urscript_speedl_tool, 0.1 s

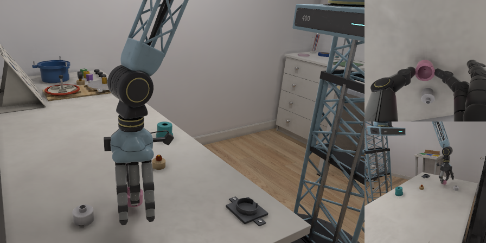R -112 478 691, 0 100 0, 22 0 -97, 45, tips 0 -36 176, 30 106 171, 0 33 178, -30 106 171. Base. Camera 539, 1 38 92, 100 -3 0

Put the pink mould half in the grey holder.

speedl(in_tool([0.205, 0.010, -0.067, -0.01, -0.02, 1.33]), a=5)
rq_move(205)
set_thumb([0.000, 0.000, 0.000])
set_index([0.000, 0.000, 0.000])
set_middle([0.000, 0.000, 0.000])
set_ring([0.000, 0.000, 0.000])
set_base([0.000, 0.000, 0.00])
